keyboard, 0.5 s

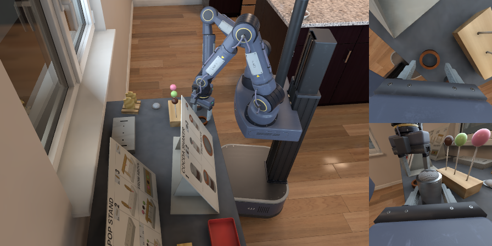R 76 1005 1232, -30 17 -94, -95 0 30, 53. L 92 1003 1117, 0 100 0, -78 0 62, 76. Base. Camera 1058, 0 69 72, 100 0 0

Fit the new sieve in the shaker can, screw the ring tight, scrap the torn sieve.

R> x10 L> a6 r82 w50 e17
